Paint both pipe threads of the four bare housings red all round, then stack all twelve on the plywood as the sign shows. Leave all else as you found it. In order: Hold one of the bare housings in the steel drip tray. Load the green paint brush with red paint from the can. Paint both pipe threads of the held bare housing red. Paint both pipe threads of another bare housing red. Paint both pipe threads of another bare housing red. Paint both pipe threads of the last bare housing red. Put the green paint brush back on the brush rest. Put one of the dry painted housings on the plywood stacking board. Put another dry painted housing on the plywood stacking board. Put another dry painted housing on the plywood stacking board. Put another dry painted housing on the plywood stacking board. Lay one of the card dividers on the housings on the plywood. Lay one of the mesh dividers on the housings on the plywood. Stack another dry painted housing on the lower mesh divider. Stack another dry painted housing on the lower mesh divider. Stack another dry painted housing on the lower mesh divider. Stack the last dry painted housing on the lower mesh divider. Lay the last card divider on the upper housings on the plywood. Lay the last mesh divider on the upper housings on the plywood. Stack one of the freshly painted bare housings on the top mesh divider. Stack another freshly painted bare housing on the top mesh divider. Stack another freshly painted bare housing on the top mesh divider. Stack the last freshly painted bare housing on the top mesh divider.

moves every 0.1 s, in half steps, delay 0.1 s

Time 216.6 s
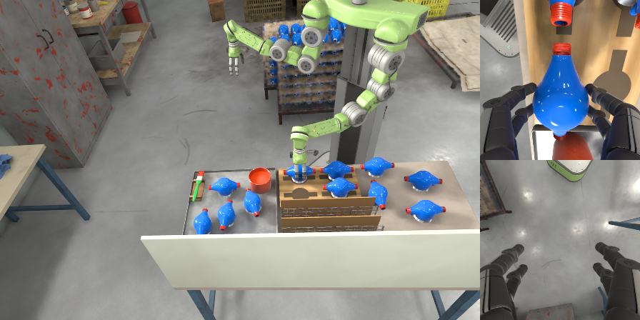C547 R465779702500600500473500404112t519436646i518564647m482564647r482436647e531739669 L540830527500600499495499400075t519547646i518456647m482455647r482547647e609773559

L526452478502500499500t499512500i500486500m500486500r500513500
L545450463500500497500t499516500i500482500m500483500r500516500
L563452447501500494500t499511500r500511500
L575460440r500505500
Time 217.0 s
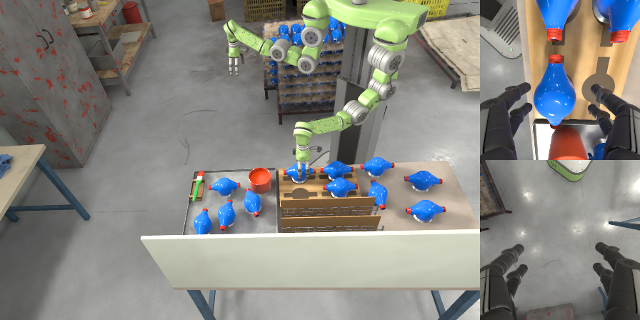C547 R465779702500600500473500404112t519436646i518564647m482564647r482436647e531739669 L546820521501600499495499400105t518561646i518440647m482440647r482561647e613770558

L582466436501500494500
L583470434
L584472436499500496500
L586476437498500494500
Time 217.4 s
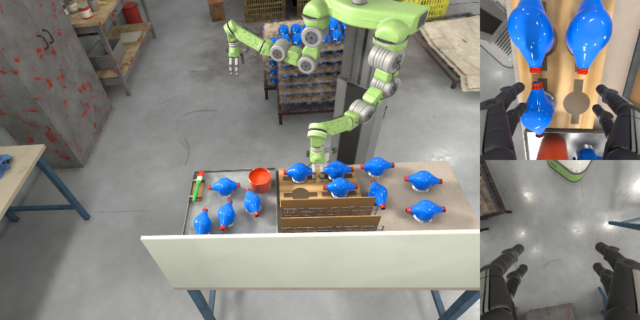C547 R465779702500600500473500404112t519436646i518564647m482564647r482436647e531739669 L562813508504600500495500400112t518564646i518436647m482437647r482564647e619768555

L587480439500500493500
L588482441500500493500
L591484441
L592484443499500496500
